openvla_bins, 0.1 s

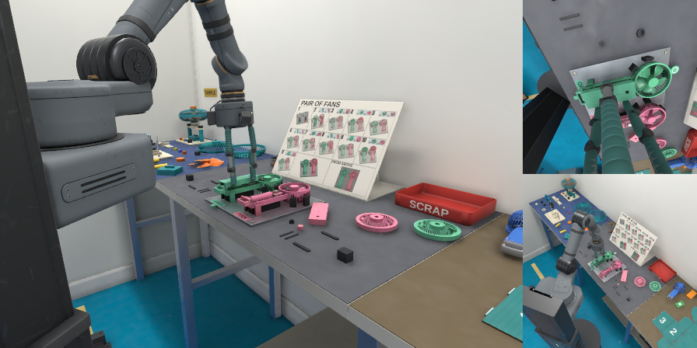R -59 6 922, 7 98 19, 42 -21 89, 55. Base. Camera 319, -3 -96 -26

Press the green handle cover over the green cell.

128 129 128 131 127 131 84 128 128 128
